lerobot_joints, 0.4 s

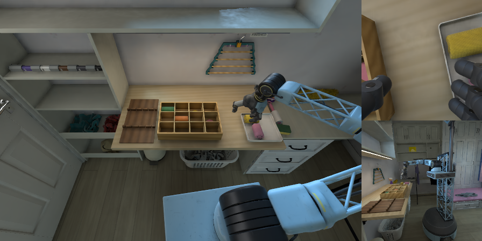R joints 90 80 90 124 90 -69 -30, 594 -263 155, 29 3 -96, -40 -91 -15, 82, tips 0 -54 176, 30 52 178, 0 51 178, -30 52 178. Torso joints 585. Base. Camera 15 192 880, 62 -9 -78, -14 -99 0
{"j1.pos": 89.6, "j2.pos": 80.3, "j3.pos": 89.8, "j4.pos": 123.7, "j5.pos": 89.6, "j6.pos": -69.3, "j7.pos": -29.6, "grip.pos": 54, "thumb_x.pos": 0.0, "thumb_y.pos": -53.5, "thumb_z.pos": 176.0, "index_x.pos": 30.3, "index_y.pos": 51.8, "index_z.pos": 178.0, "middle_x.pos": 0.0, "middle_y.pos": 51.4, "middle_z.pos": 178.4, "ring_x.pos": -30.3, "ring_y.pos": 51.5, "ring_z.pos": 178.5, "t1.pos": 585.0, "forward.pos": 0.0, "left.pos": 0.0, "turn_left.pos": 0.0}

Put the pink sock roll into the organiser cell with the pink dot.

{"j1.pos": 90.1, "j2.pos": 78.8, "j3.pos": 87.2, "j4.pos": 114.4, "j5.pos": 98.4, "j6.pos": -77.8, "j7.pos": -54.1, "grip.pos": 54, "thumb_x.pos": 0.0, "thumb_y.pos": -54.0, "thumb_z.pos": 176.0, "index_x.pos": 30.3, "index_y.pos": 51.6, "index_z.pos": 178.7, "middle_x.pos": 0.0, "middle_y.pos": 51.7, "middle_z.pos": 178.4, "ring_x.pos": -30.3, "ring_y.pos": 51.9, "ring_z.pos": 178.5, "t1.pos": 585.8, "forward.pos": 0.0, "left.pos": 0.0, "turn_left.pos": 0.0}
